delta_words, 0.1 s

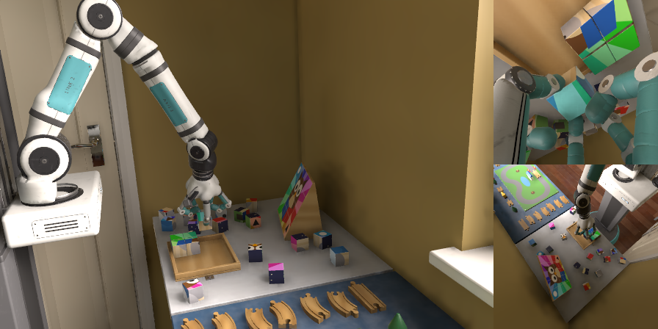R -161 515 1315, -9 93 35, -23 -36 91, 36, tips 0 -32 147, 26 -8 108, 13 18 147, -13 18 147, -25 -8 108. Base. Camera 631, -2 27 96, 100 6 0

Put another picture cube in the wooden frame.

R left 4 down 8 away 10 tipaway 1 ccw 1 close 15t500514494i500500500m498490496r503489495l500500500 B500500500
